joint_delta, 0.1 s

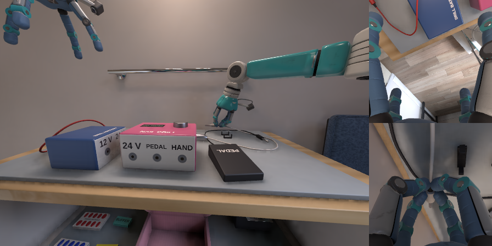R joints 81 56 -66 70 88 -72 -76, 644 -299 50, 29 15 -94, -31 95 6, 10, tips 0 -9 121, 9 0 121, 0 14 124, -15 0 123. L joints 124 50 -90 75 -58 98 -39, 502 162 272, 0 0 -100, 0 -100 0, 126, tips 0 73 123, 73 0 123, 0 -73 123, -73 0 123. Torso joints 315. Base. Camera 169 -23 159, 95 -24 -19, -24 -97 0

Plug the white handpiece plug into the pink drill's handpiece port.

R499511499532492499539490t500508495i488500493m500480489r519500489 L500500500501500500500500 B500500500
